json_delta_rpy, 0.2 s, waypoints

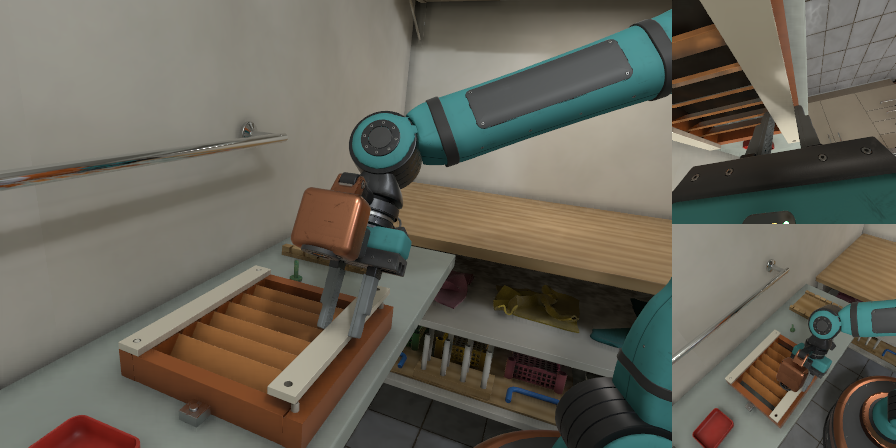R 364 310 70, -11 50 -86, -98 -19 1, 30. Camera 96 704 345, 56 -77 -30, -80 -60 6

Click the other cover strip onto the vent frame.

{"arm": {"position": {"x": -6.9, "y": -2.2, "z": -3.9}, "rotation": {"roll": -0.2, "pitch": -0.3, "yaw": 0.2}, "grip": 0.00}}
